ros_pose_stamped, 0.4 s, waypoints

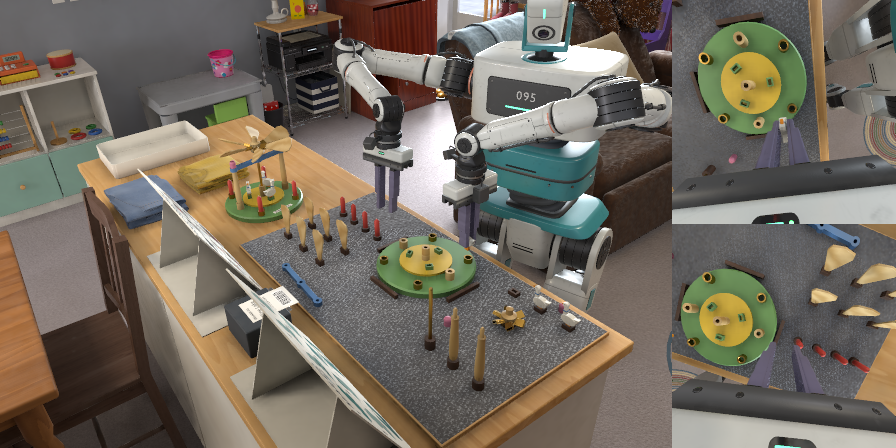R 357 -261 132, 10 2 -99, -6 -100 -3, 30. L 360 -17 115, 0 1 -100, -96 27 0, 12. Base. Camera 1406 550 889, -62 -59 -52, -66 75 -7
right_pose: {position: {x: 0.3572, y: -0.2608, z: 0.1321}, orientation: {x: -0.998, y: 0.031, z: -0.049, w: 0.012}}
right_gripper: {position: 0.0304}
left_pose: {position: {x: 0.3600, y: -0.0174, z: 0.1145}, orientation: {x: -0.606, y: 0.796, z: 0.003, w: 0.001}}
left_gripper: {position: 0.0118}
base: {forward: 0.0000, left: 0.0000, turn_left: 0.000}

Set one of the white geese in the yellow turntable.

right_pose: {position: {x: 0.3444, y: -0.3435, z: 0.1101}, orientation: {x: -0.993, y: 0.120, z: -0.006, w: 0.001}}
left_pose: {position: {x: 0.3563, y: -0.0922, z: 0.1005}, orientation: {x: -0.606, y: 0.796, z: -0.003, w: 0.001}}
left_gripper: {position: 0.0002}
